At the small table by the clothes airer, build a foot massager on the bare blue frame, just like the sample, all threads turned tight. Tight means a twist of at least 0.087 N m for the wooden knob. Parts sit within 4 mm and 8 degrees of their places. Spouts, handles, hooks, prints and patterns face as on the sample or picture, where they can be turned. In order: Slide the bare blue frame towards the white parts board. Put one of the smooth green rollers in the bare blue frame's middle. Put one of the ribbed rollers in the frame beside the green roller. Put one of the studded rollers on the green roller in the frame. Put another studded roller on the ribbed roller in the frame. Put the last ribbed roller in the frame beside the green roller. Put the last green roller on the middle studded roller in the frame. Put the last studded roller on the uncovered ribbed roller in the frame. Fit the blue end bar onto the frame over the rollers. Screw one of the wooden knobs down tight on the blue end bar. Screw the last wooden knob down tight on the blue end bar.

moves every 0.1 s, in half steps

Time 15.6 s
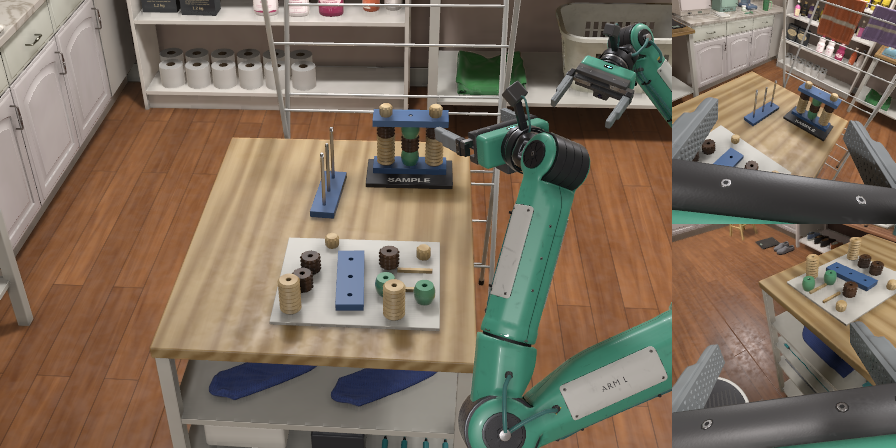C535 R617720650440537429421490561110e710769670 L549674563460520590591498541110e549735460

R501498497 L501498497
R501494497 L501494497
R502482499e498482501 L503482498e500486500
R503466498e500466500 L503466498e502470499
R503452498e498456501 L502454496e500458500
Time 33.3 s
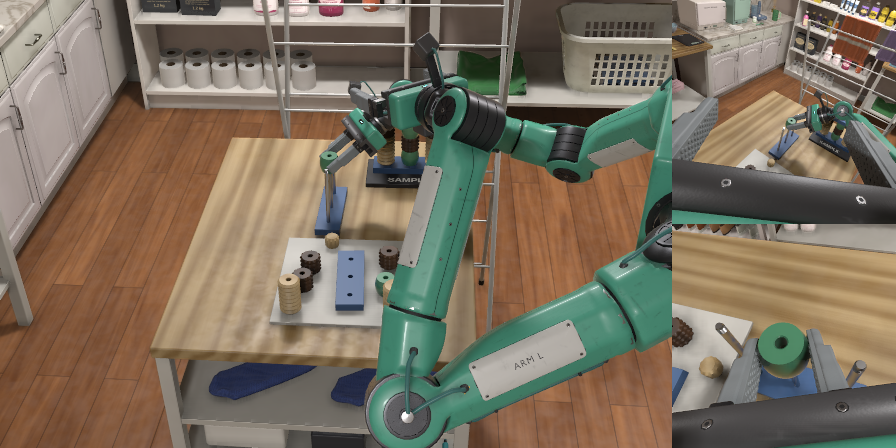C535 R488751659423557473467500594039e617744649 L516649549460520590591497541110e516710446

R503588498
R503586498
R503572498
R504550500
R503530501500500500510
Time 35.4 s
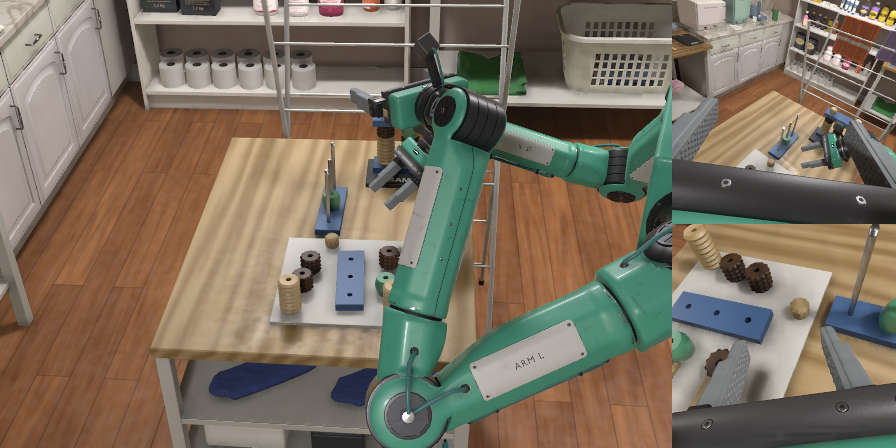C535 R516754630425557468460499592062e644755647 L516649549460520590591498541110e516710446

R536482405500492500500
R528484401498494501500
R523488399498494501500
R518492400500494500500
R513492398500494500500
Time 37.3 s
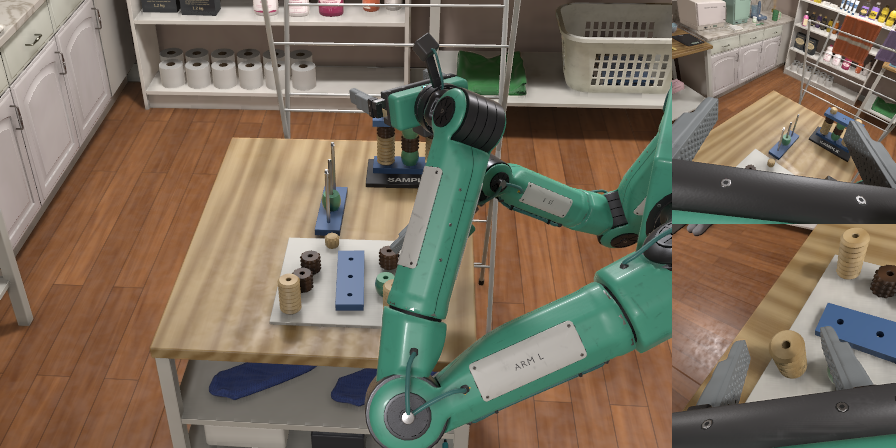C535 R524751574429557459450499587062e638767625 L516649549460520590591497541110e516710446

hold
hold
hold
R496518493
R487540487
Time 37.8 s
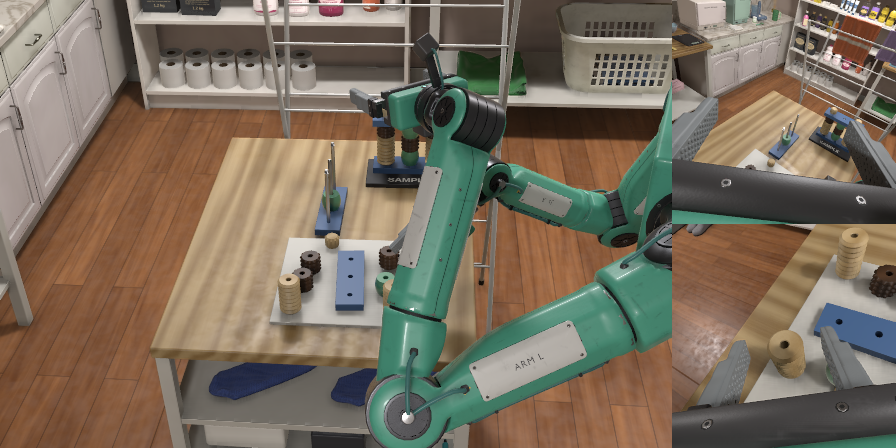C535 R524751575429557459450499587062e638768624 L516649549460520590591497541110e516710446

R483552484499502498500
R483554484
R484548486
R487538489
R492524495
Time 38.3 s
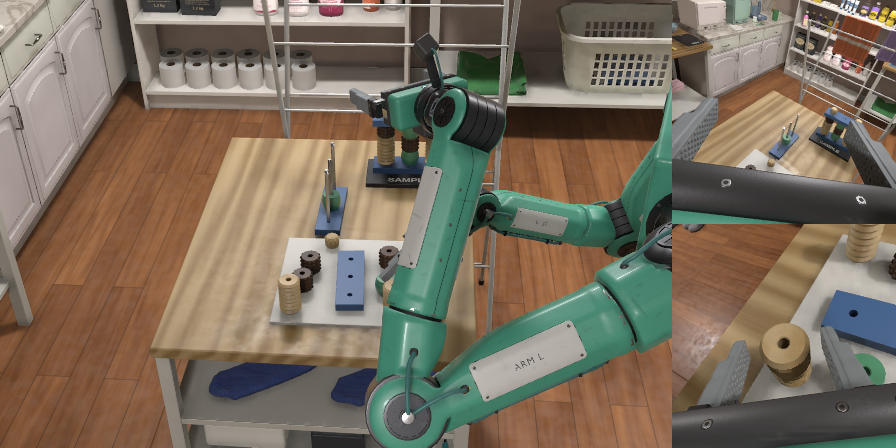C535 R518766570429557460451500587062e639770620 L516649549460520590591497541110e516710446

R498516497
R501506497
hold
hold
R501498502500500500467
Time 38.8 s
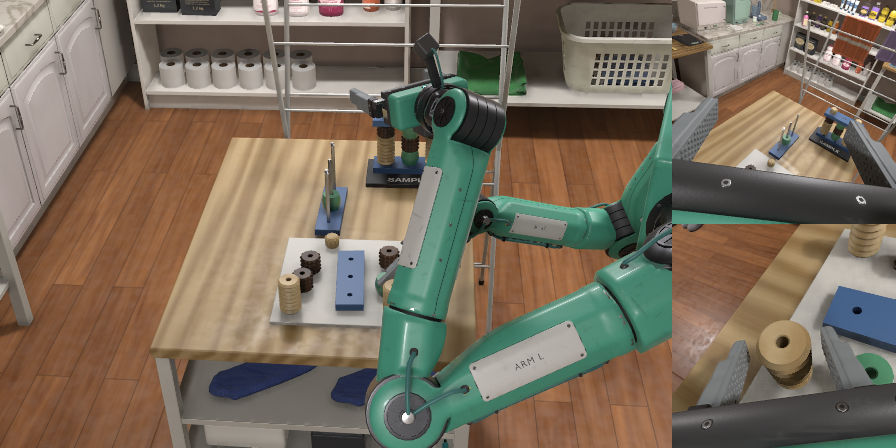C535 R518768570429557460451500587062e639770619 L516649549460520590591497541110e516710446

hold
R503498501
hold
hold
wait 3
R502472499
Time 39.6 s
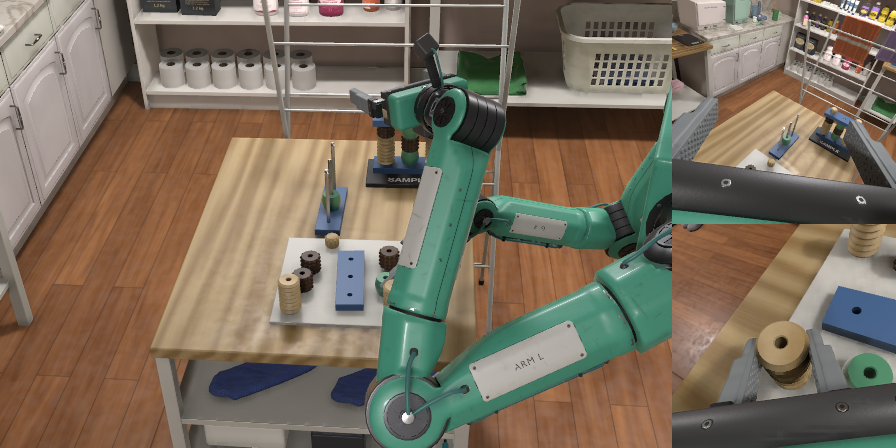C535 R517768570429558460451500587039e639770619 L516649549460520590591497541110e516710446

R501442502
R498422515
R495416534500504500500
R491426557500508500500
R486442577500508500500
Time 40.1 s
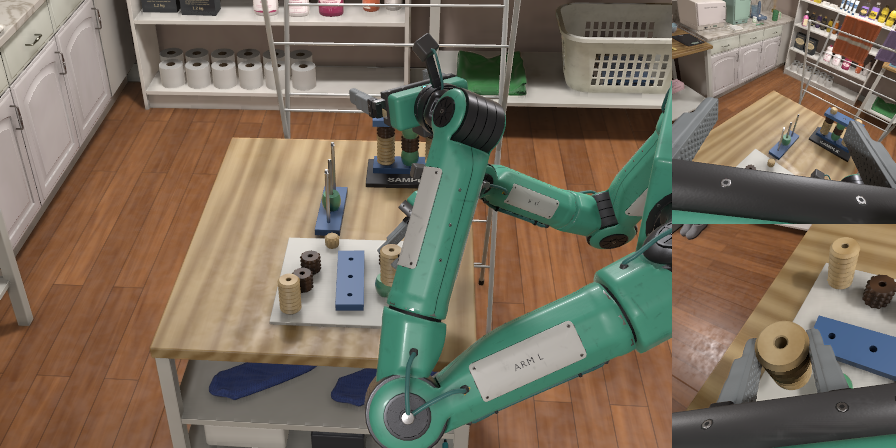C535 R516750577428558462454500589039e631766624 L516649549460520590591497541110e516710446

R484456589498510501500e487478536
R483464595498512501500e492480533
R483468595501512502500e491478536
R482466593501510502500e490476537
R484466592500510500500
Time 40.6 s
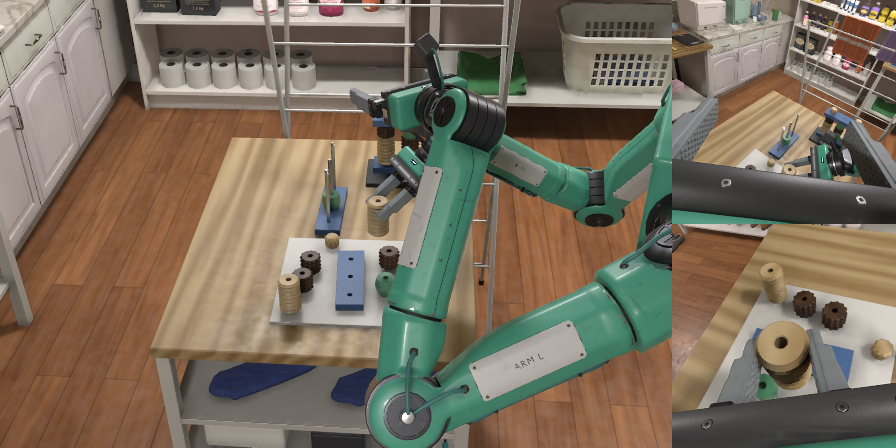C535 R511740602424557469462500593039e629760635 L516649549460520590591497541110e516710446

R485466594500512500500
R483468595500512500500
R484468592500512500500
R486468584501510502500
R487472574501510502500
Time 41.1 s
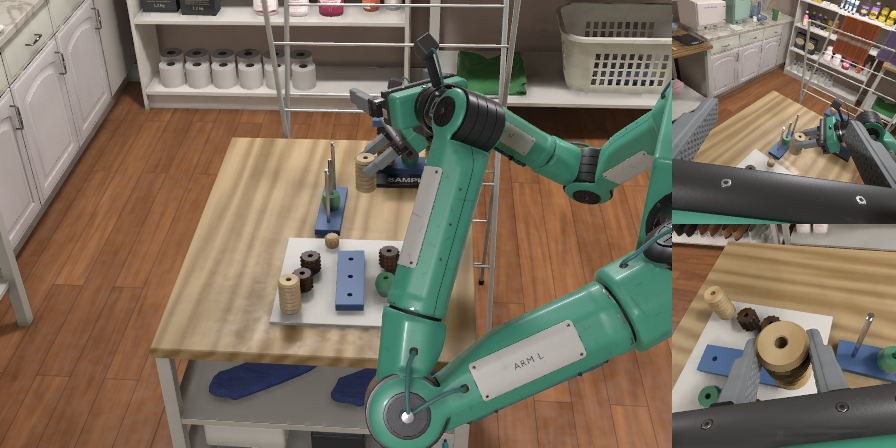C535 R506732625422557476471501596039e626752644 L516649549460520590591497541110e516710446

R491480555e486484511
R496486535500504500500
R498492515
R500496504
hold
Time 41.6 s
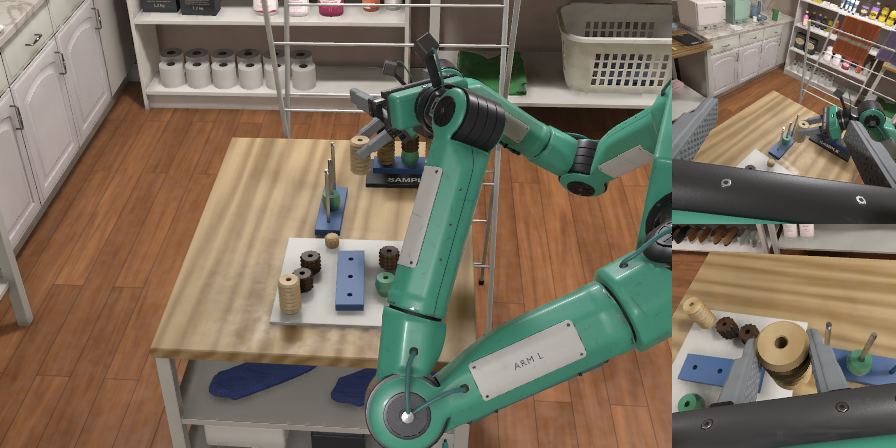C535 R504729636421557479475501597039e624750646 L516649549460520590591497541110e516710446

hold
hold
hold
R502498496
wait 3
R480498510
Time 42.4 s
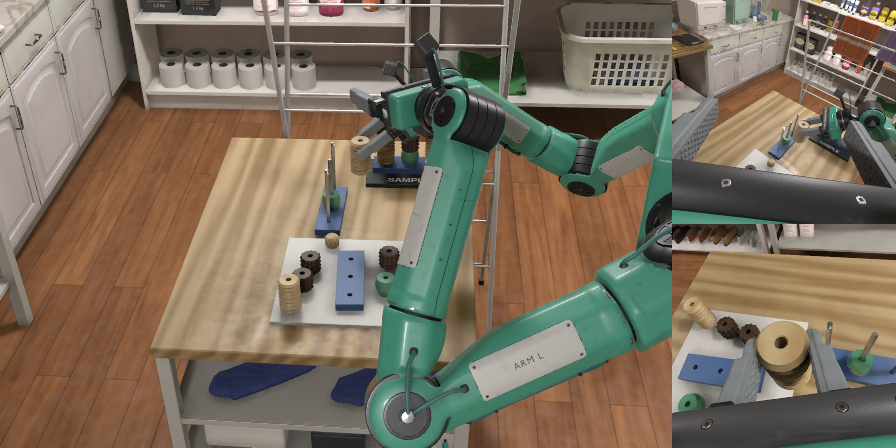C535 R504729636421557479475501597039e625750646 L516649549460520590591497541110e516710446

R458500523
R443502530
R440504532502502499500
R445504529503502501500
R460508522
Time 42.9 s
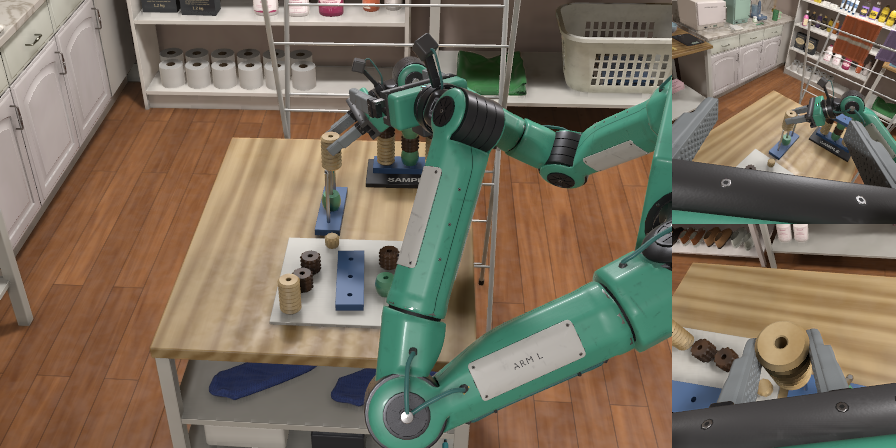C535 R488730644421558480475500597039e614744646 L516649549460520590591497541110e516710446

R481514511
R496516505e494506490
R503514501
R502510499
hold
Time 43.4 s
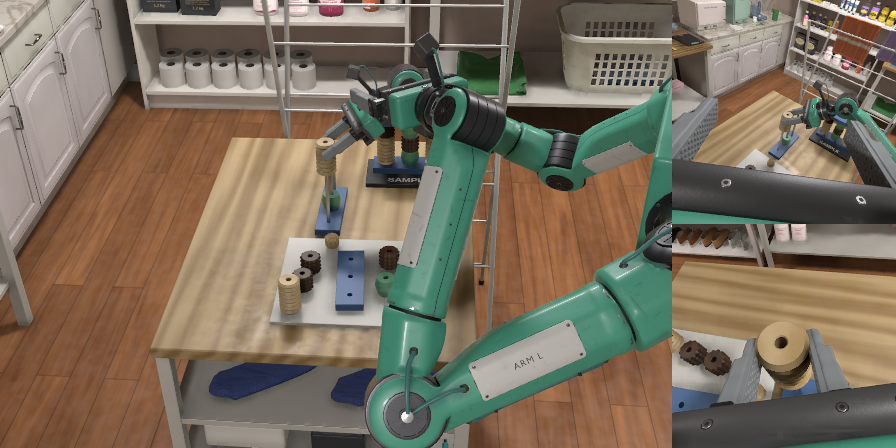C535 R486735645421557480476500597039e613745645 L516649549460520590591497541110e516710446

hold
hold
R504522500
R504548500
R502566499
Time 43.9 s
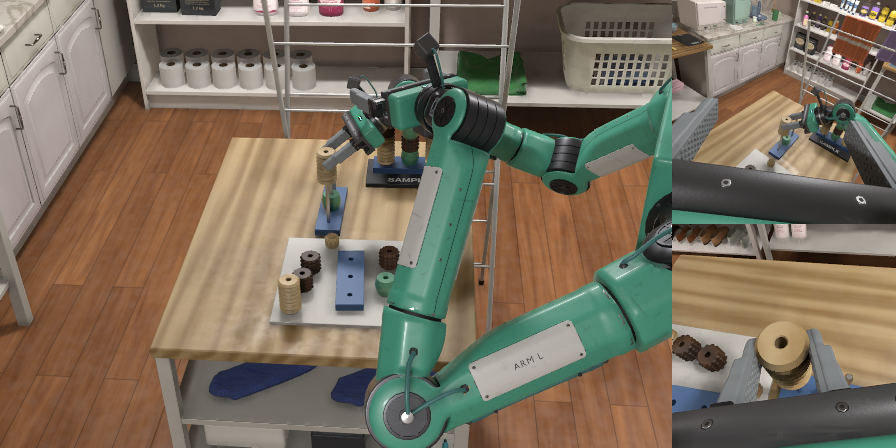C535 R486740645421557480476500597039e614747644 L516649549460520590591497541110e516710446

R502574499
R503580498e514524477
R503580498e511524477
R502566499e507518481
R503552501e504512488
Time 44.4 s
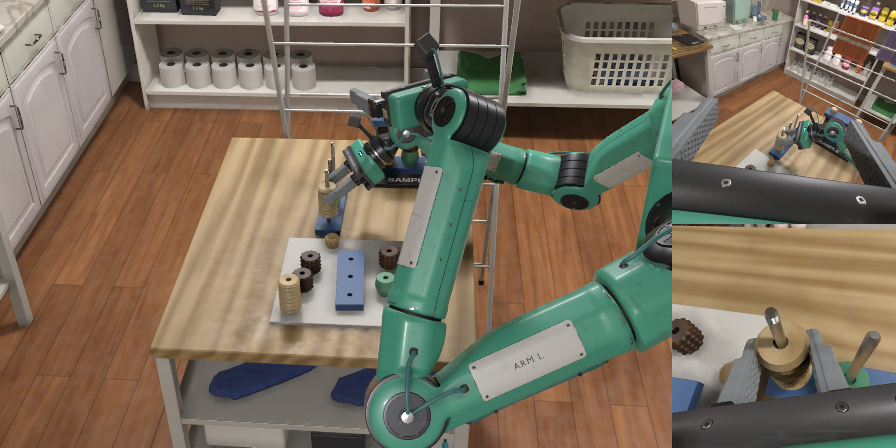C535 R486761645420557480476500597039e619753639 L516649549460520590591497541110e516710446

R503534501e501506490
R503520498500500500510
R503506498500500500507
hold
hold
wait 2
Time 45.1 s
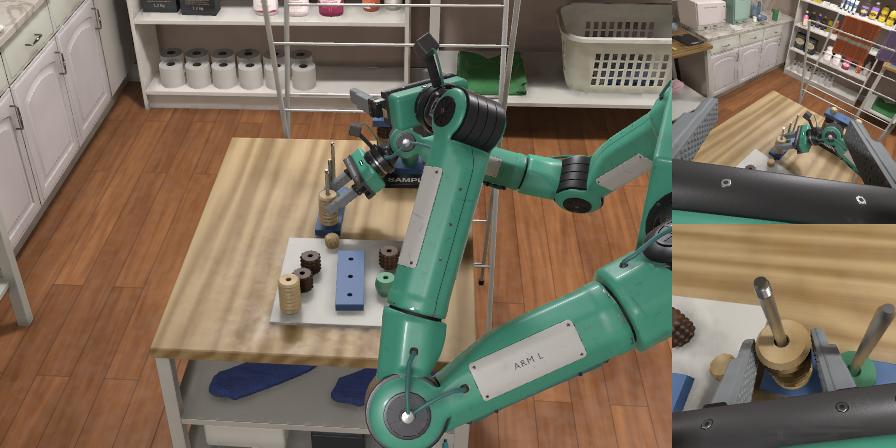C535 R487766645421557480476500597046e620754638 L516649549460520590591497541110e516710446

hold
hold
R500496500
hold
R502498499
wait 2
R519476505
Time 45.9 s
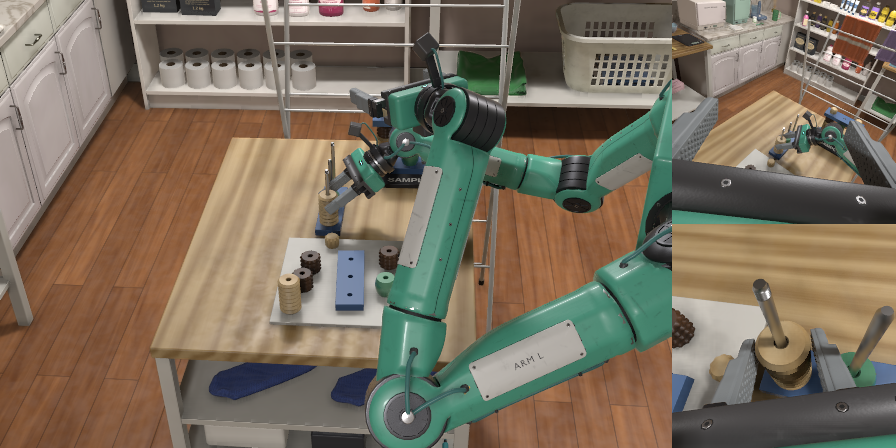C535 R487766645421557480476500597046e620754638 L516649549460520590591497541110e516710446

R536452509
R548436506500498500500
R553434495500496500500
R553444468500490500500
R547460436500482500516e521506504
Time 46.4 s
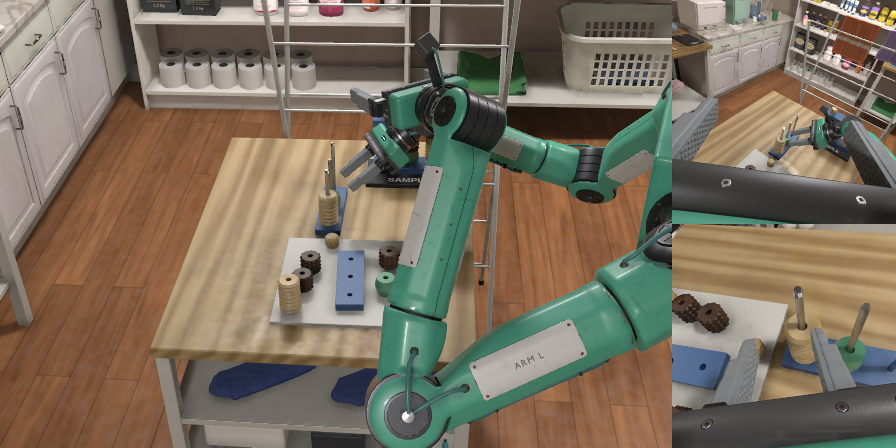C535 R500750642422557476470499596046e628753644 L516649549460520590591498541110e516710446

R523484411500476500500e498510489
R492506402500474500500e475508478
R464522407500474500500e452502471
R446532420500478500500e440498467
R442534432498482501500e437494466
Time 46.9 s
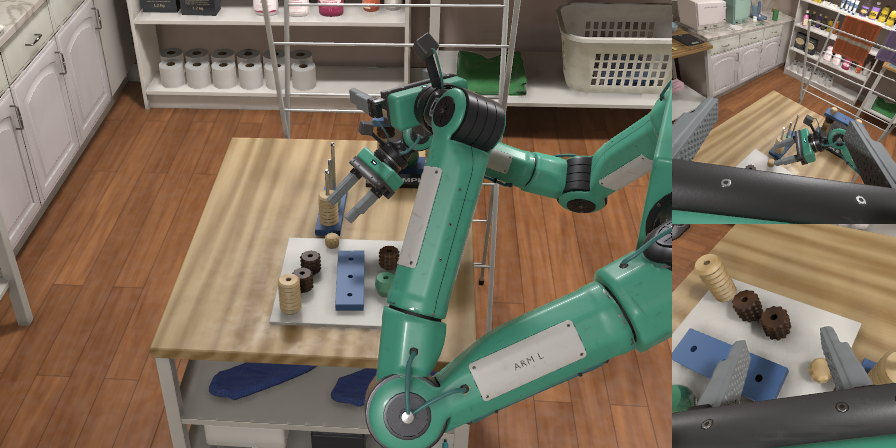C535 R493755618429558459450500587062e621755638 L516649549460520590591497541110e516710446

R444530443500484500500e441492468
R459522460500488500500
R475514475500492500500
R489506490
hold
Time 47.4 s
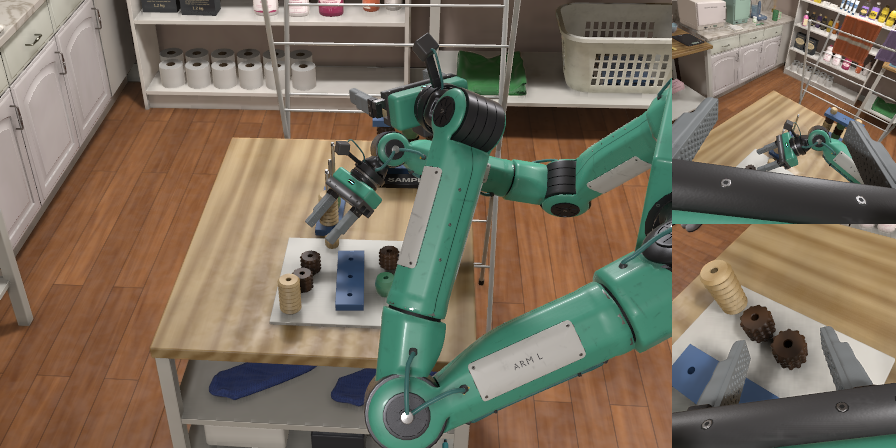C535 R484760610433558454443500582062e611753633 L516649549460520590591497541110e516710446

hold
R503498501
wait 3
R503498501
hold
hold
R494518494
R487540489
R482552485498500501500
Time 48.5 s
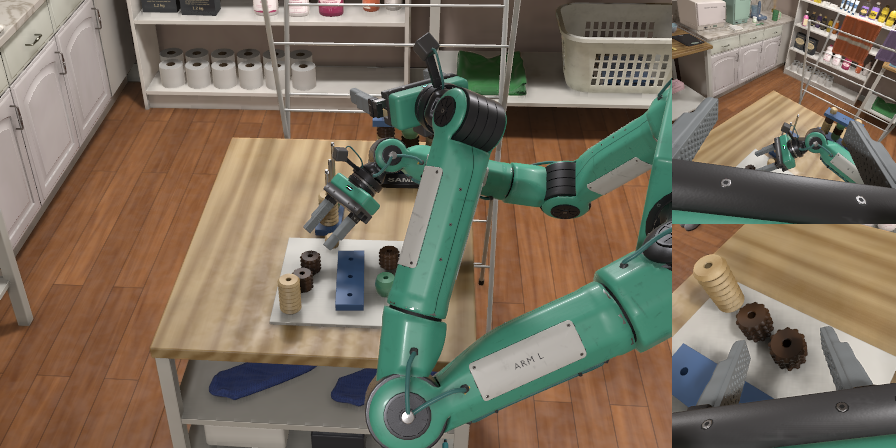C535 R482764609433558454443500582062e610753631 L516649549460520590591497541110e516710446

R481554484
R483548484
R488536488
R493524493
R498514497
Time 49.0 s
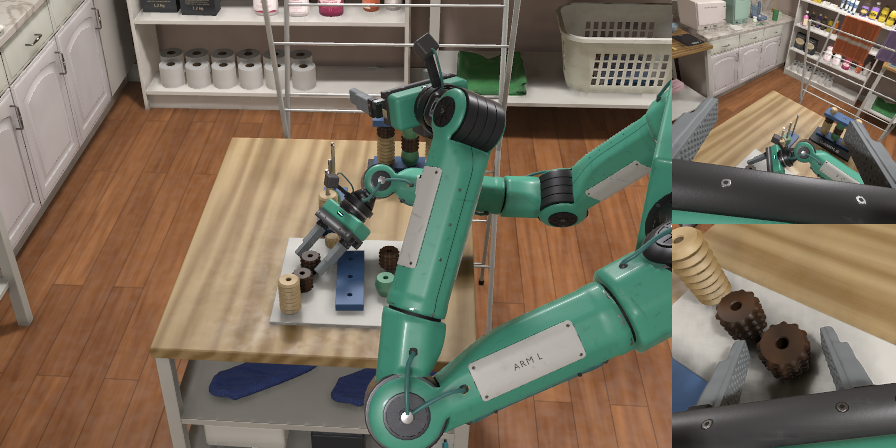C535 R478776606432557453443500582062e608755627 L516649549460520590591497541110e516710446

hold
R502500499
R502498499500500500467
hold
hold
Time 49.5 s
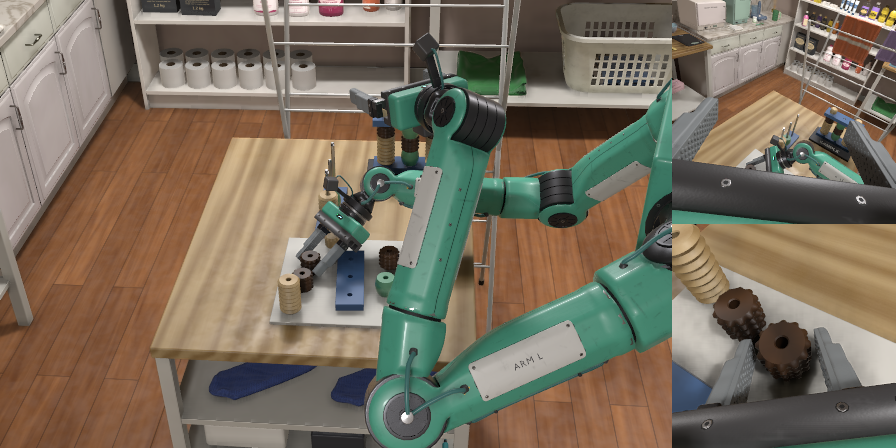C535 R478777606432557453443500582040e608755626 L516649549460520590591497541110e516710446

R503498501
hold
hold
R504468502e493496500
R510436505500502500500
R529420517500510500500
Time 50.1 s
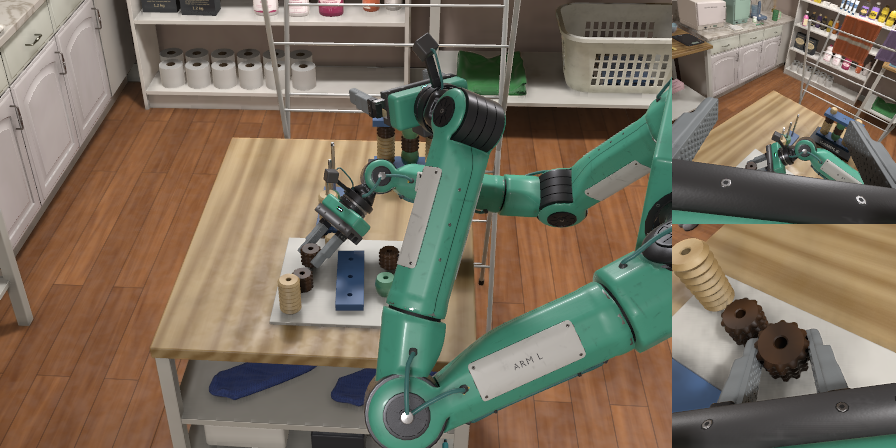C535 R478771606432557454444500583038e608754627 L516649549460520590591497541110e516710446

R550418532500518500500
R566422542500522500500e553512529
R570428549500524500500
R562434563500528500500
R551440576500530500500
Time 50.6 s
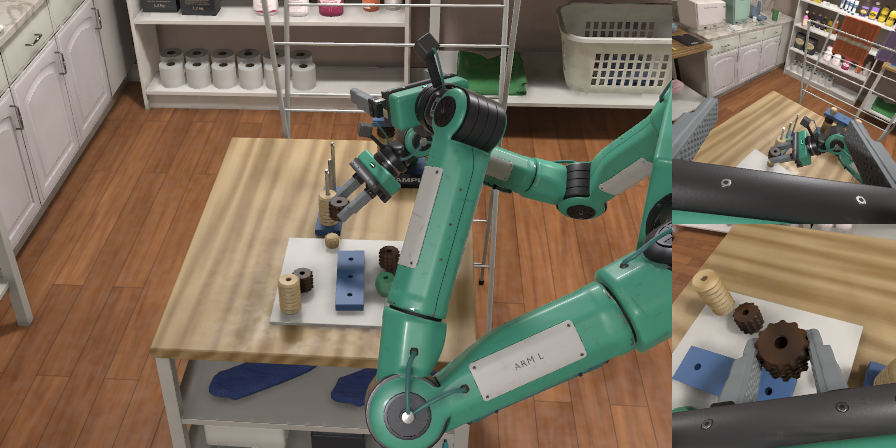C535 R494751619424557470463500593038e621756636 L516649549460520590591497541110e516710446

R536448590500532500500e525496522
R523454599500532500500
R513462598500532500500
R506468590500528500500
R501476570500520500500
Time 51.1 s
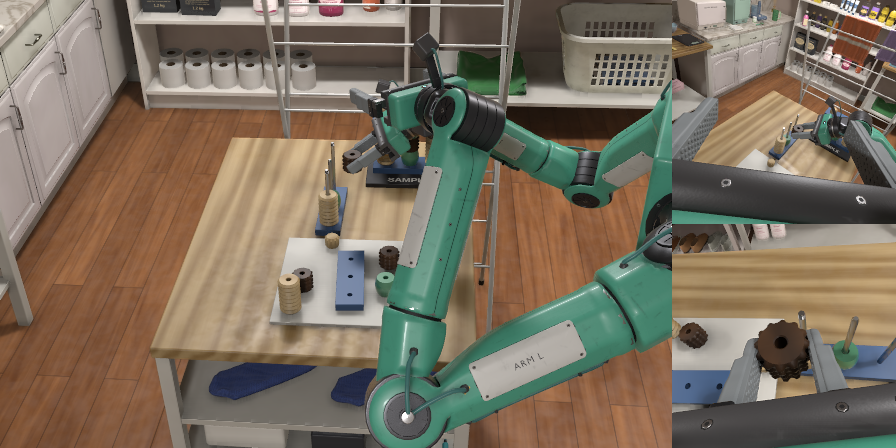C535 R500739644418557493491500600038e626754642 L516649549460520590591497541110e516710446

R499484545500514500500
R500492523
hold
hold
hold
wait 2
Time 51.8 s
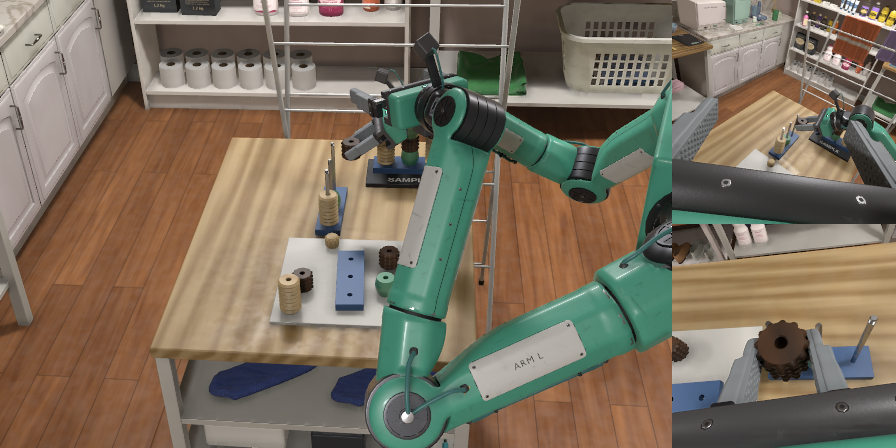C535 R499738650418557498497500600038e625752644 L516649549460520590591497541110e516710446

R502498496
hold
hold
hold
R483502515
R464504529
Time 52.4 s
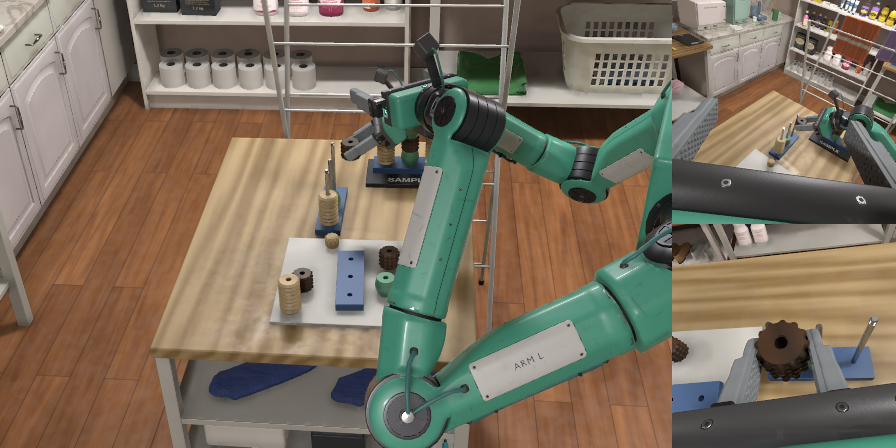C535 R499738650418557498497500600038e624752644 L516649549460520590591497541110e516710446

R453502538501500502500e457482498
R453506538e457482496
R469514526
R488522512
R499524503
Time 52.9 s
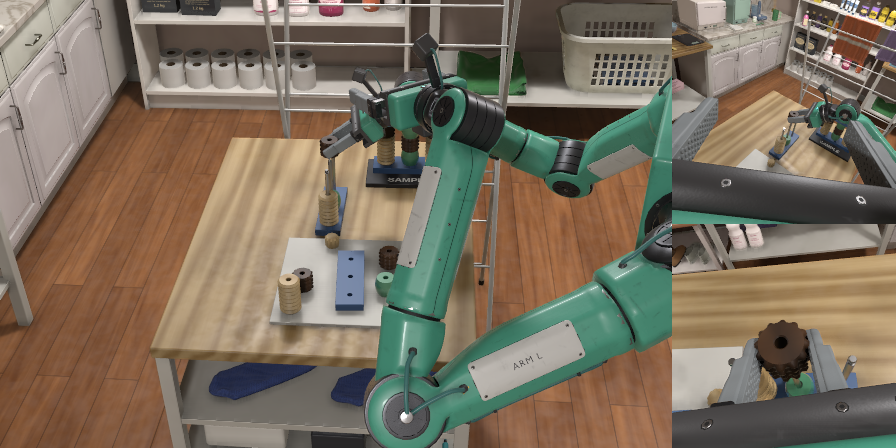C535 R488741659418557498497500600038e617748644 L516649549460520590591497541110e516710446

R503520501
R502516499
R502512499
hold
hold
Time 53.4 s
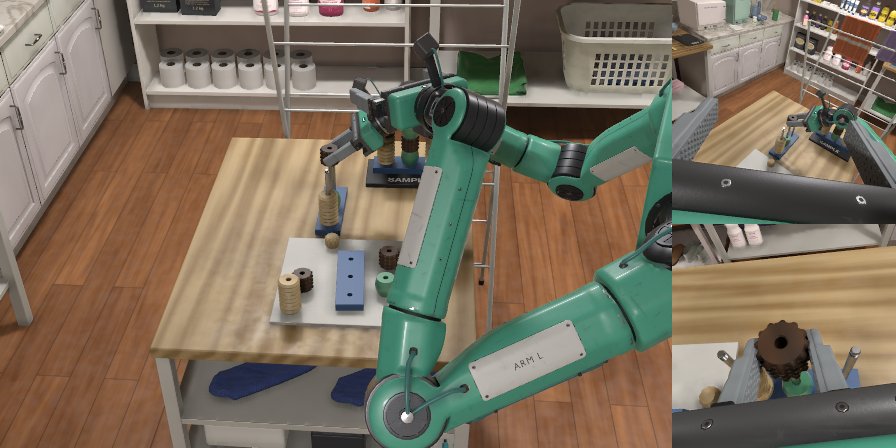C535 R488746659418557498497500600038e618750643 L516649549460520590591497541110e516710446

hold
hold
hold
R502496499
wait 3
R502518499
R502542499
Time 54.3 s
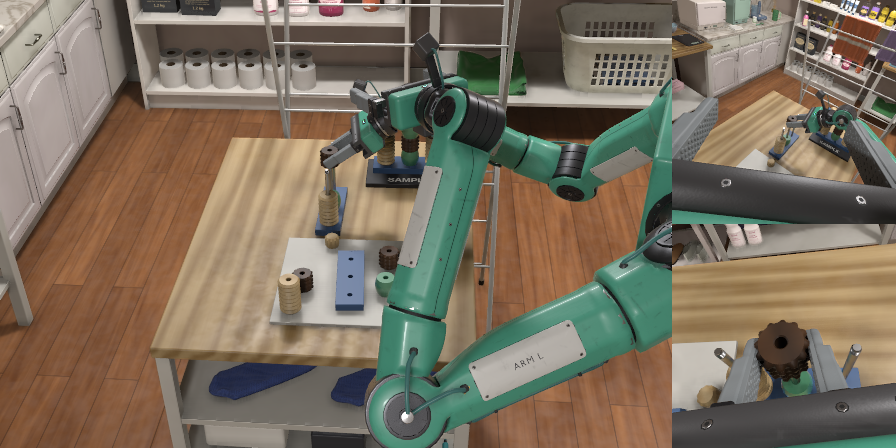C535 R488749660418557498497500600038e618750643 L516649549460520590591497541110e516710446

R502560499
R503568498
R503560498
R502546499
R503530501e498508485
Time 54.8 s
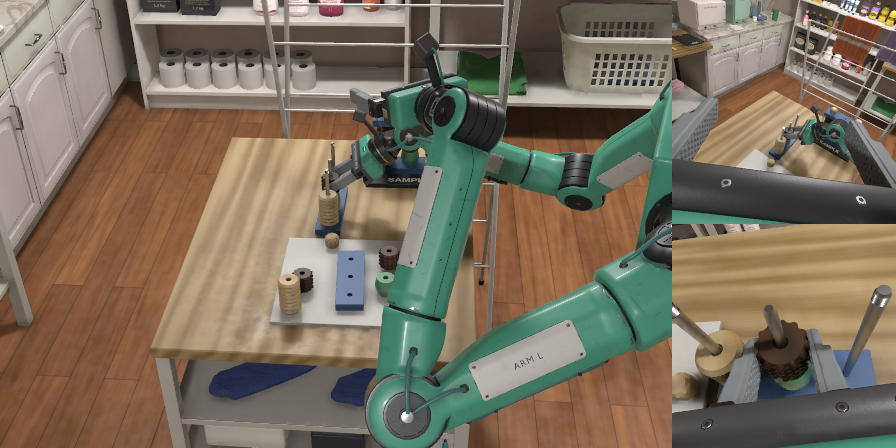C535 R488765659418557498497500600038e621754640 L516649549460520590591497541110e516710446

R503518501502502499510e495506489
R502508499502502499504
R502500499500500500500
hold
hold
hold
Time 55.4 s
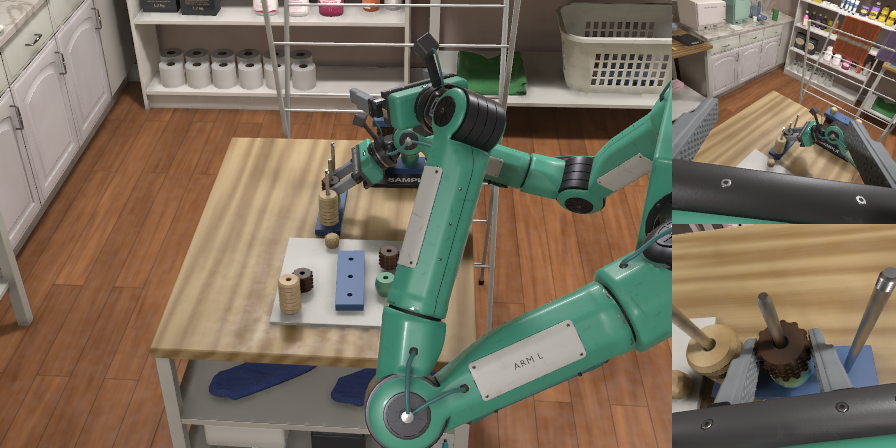C535 R488766660418557498498500600042e621755638 L516649549460520590591497541110e516710446

R521476499
R539454495
R553452475500496500500
R559462450499494498519
R559482428501492497500
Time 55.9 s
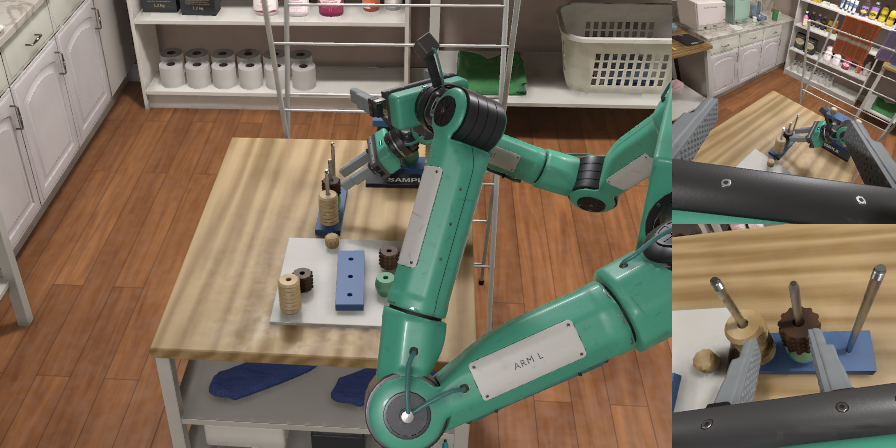C535 R498758654418558497496500600042e630756641 L516649549460520590591498541110e516710446

R554498413501488497500e541522482
R553506407500488496500e538524477
R555506406500488496500e536522478
R555506406500488496500
R555506406500488496500
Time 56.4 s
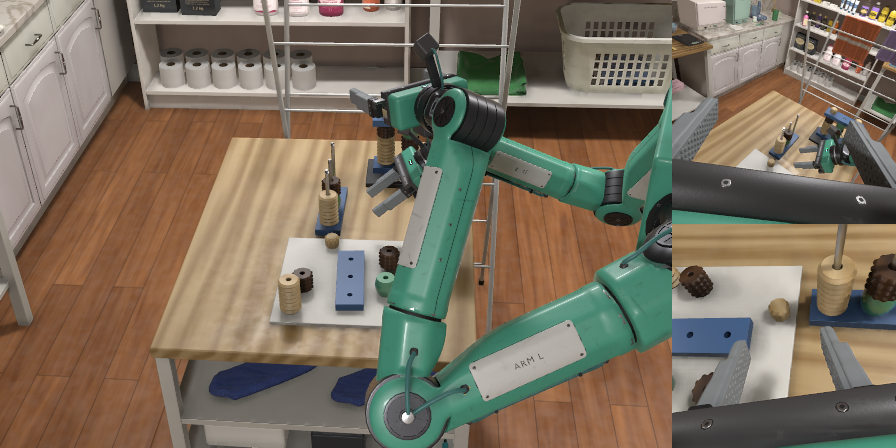C535 R513759630421561489485500599061e642762635 L516649549460520590591497541110e516710446

R552504412501488497500
R545504421501488497500
R534502441501492497500
R523502460501494497500
R512502481
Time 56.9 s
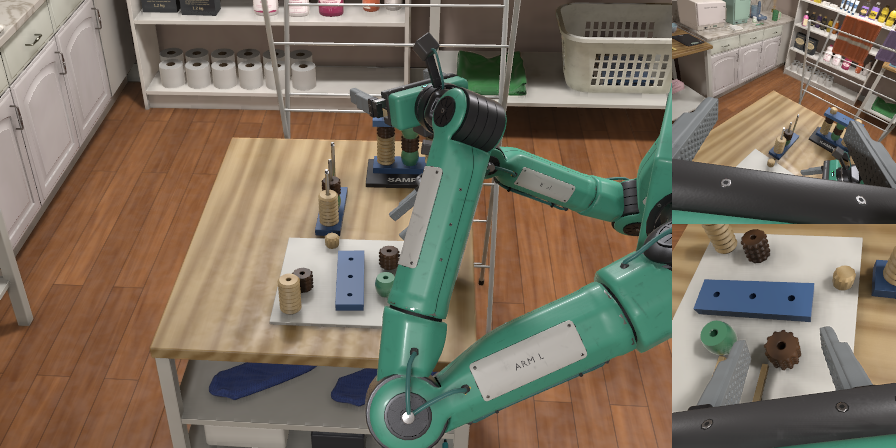C535 R523760611424563483477499597061e648765632 L516649549460520590591497541110e516710446

hold
hold
hold
R502498499
hold
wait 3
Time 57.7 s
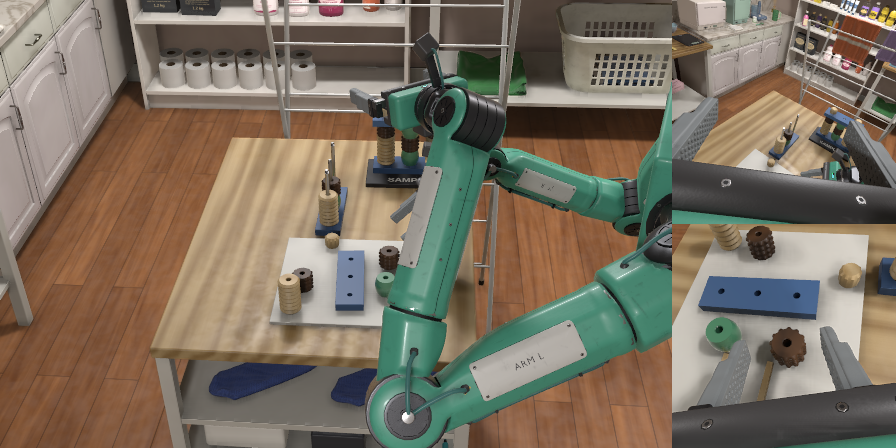C535 R524760611424563482477499597061e649766631 L516649549460520590591497541110e516710446

R493520497
R485540495
R481552493498500501500
R480554494
R482548494
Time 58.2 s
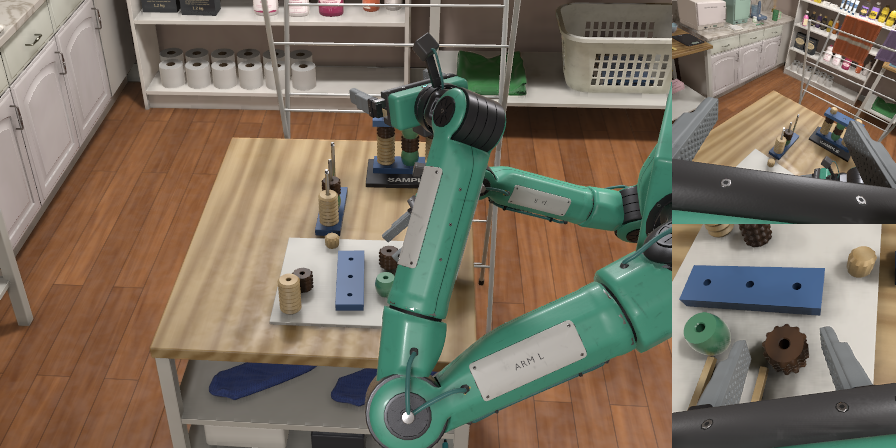C535 R519772609424563482477500597061e648767628 L516649549460520590591497541110e516710446

R488538496
R493526497
R496516498
hold
hold
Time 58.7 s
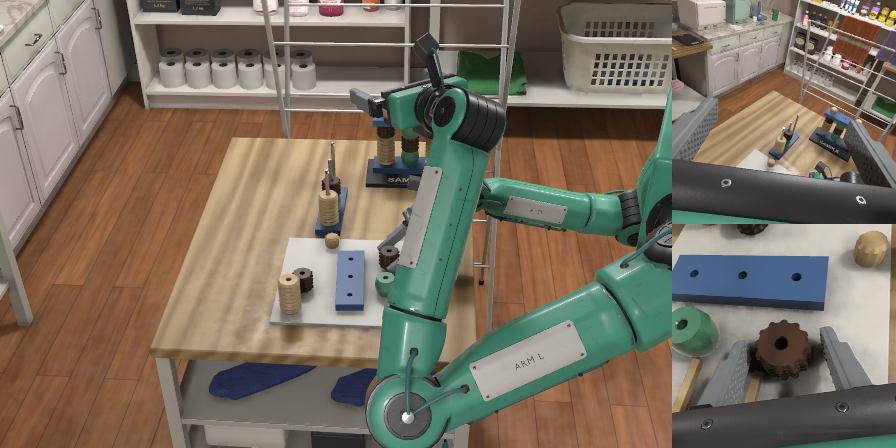C535 R517777609424563482477500597061e648768626 L516649549460520590591497541110e516710446

R502498499500500500467
hold
hold
hold
hold
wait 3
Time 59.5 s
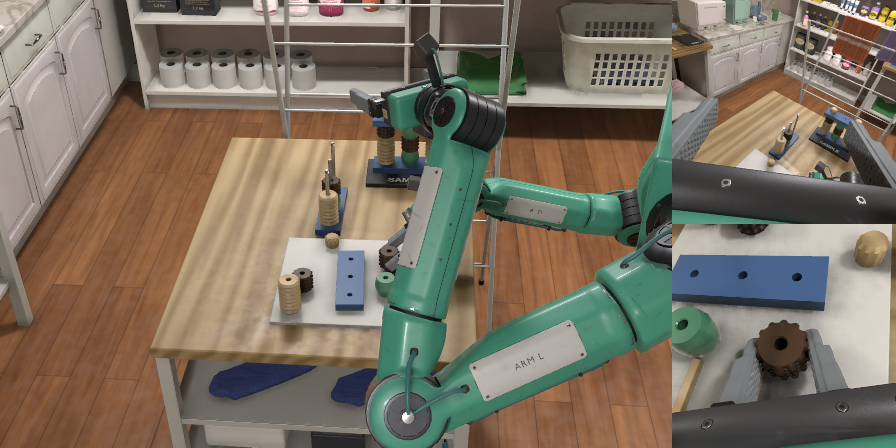C535 R517777609424563482477500597038e648768626 L516649549460520590591497541110e516710446

R499468503
R496438509e475492508
R487422529
R479420550
R471422567
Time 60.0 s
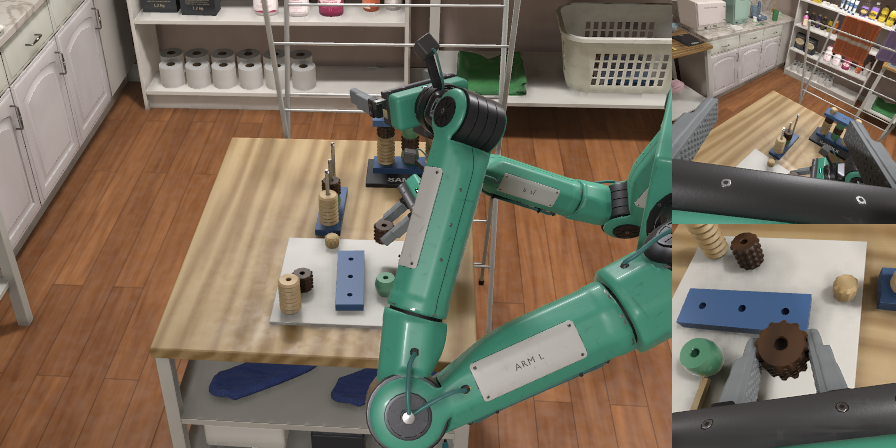C535 R514763615424563482477500597038e641765631 L516649549460520590591497541110e516710446

R468430574
R467432576500498500500
R466430575
R470434570
R473442563e457466526
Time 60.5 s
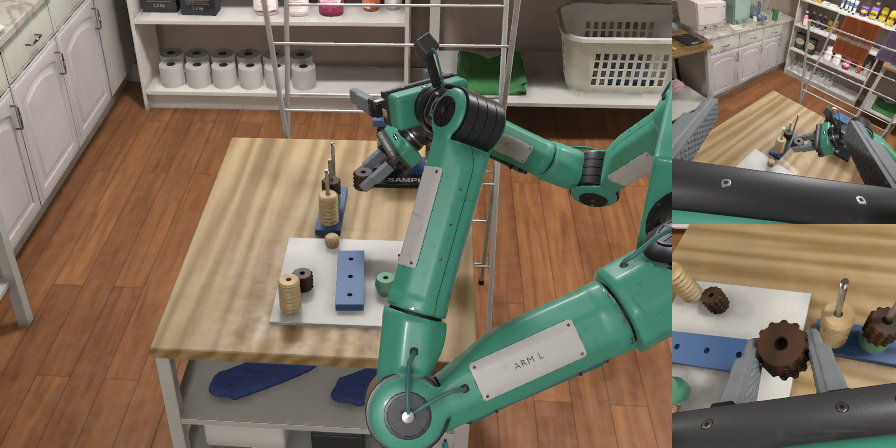C535 R504744635425563481475500597038e628753644 L516649549460520590591497541110e516710446

R479456546
R487470529
R495484515
hold
hold
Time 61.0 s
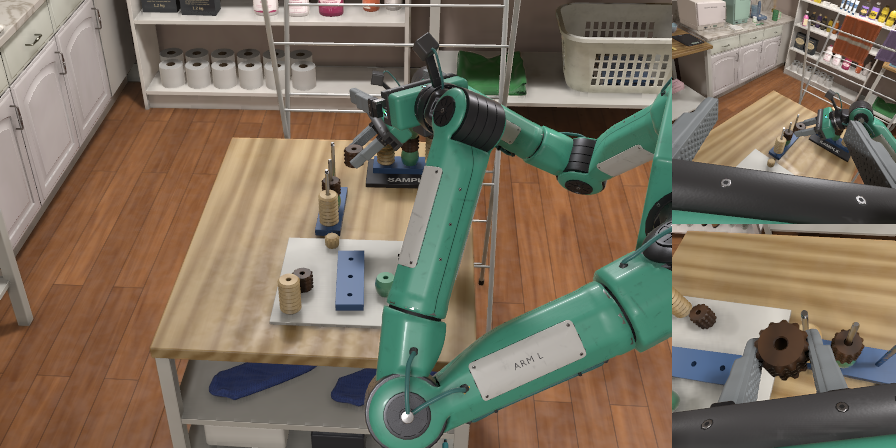C535 R501738643425563481476500597038e623749647 L516649549460520590591497541110e516710446

hold
R475500501
R448502506
R435506509500498500500
R441510508
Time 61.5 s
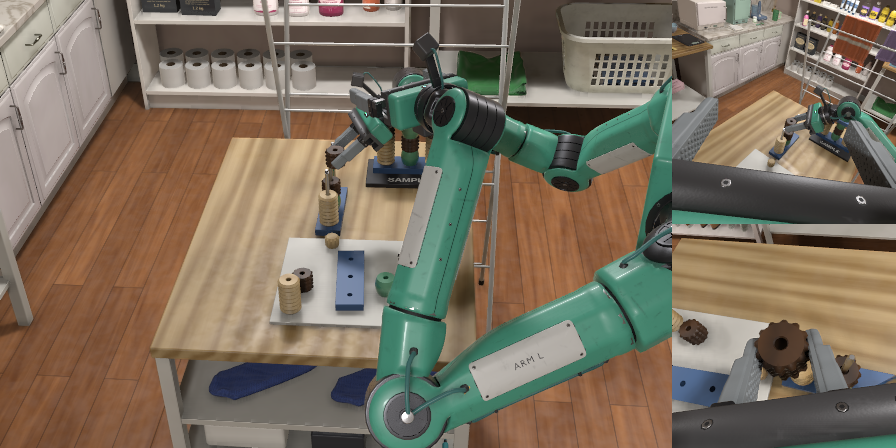C535 R489739644425563480474500597038e616746646 L516649549460520589591497541110e516710446

R465514505
R492518502
R503518501
R504514500
hold
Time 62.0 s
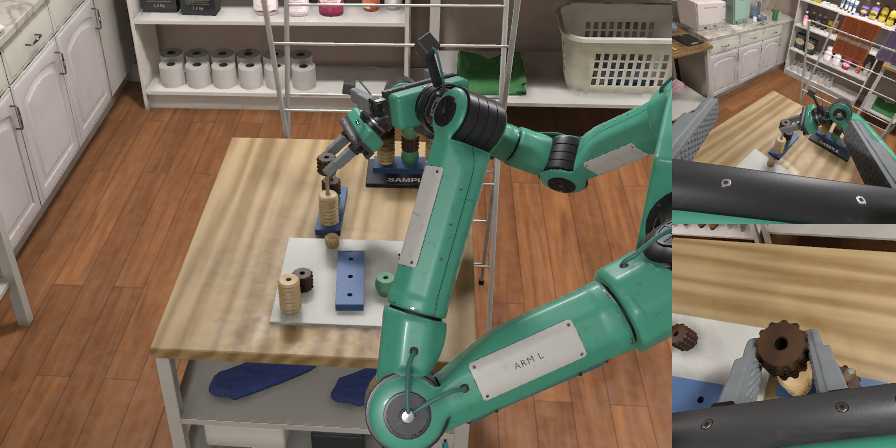C535 R487744645425563480475500597038e613746644 L516649549460520590591498541110e516710446

hold
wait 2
R502498499
R502498499
R502510499e496506490
R502532499e502514485
